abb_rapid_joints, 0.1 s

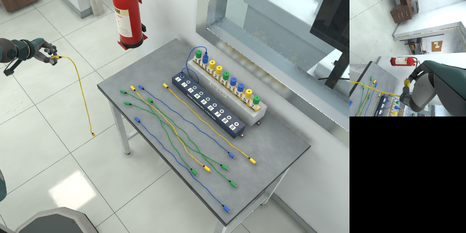R joints -21 1 126 2 -52, 541 171 1275, 54 -30 -79, 49 87 1, 3, tips 18 34 106, 18 59 108, 7 45 63. Torso joints 805. Base. Camera 303 -765 2125, 37 43 -82, 74 -67 -1
MoveAbsJ [-21.5,0.6,125.9,2.0,-52.2], vmax, fine, tool0;
g_MoveTo 2.9;
Set_thumb [18.0,33.7,106.2];
Set_index [18.3,58.5,107.6];
Set_middle [6.5,44.6,62.5];
Set_torso [805.1];
Set_base [0.0,0.0,0.0];

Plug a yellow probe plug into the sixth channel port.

MoveAbsJ [-17.8,-3.9,121.7,10.7,-52.5], vmax, fine, tool0;
g_MoveTo 0.0;
Set_thumb [18.4,42.1,102.1];
Set_index [19.8,51.0,103.5];
Set_middle [6.6,44.7,63.3];
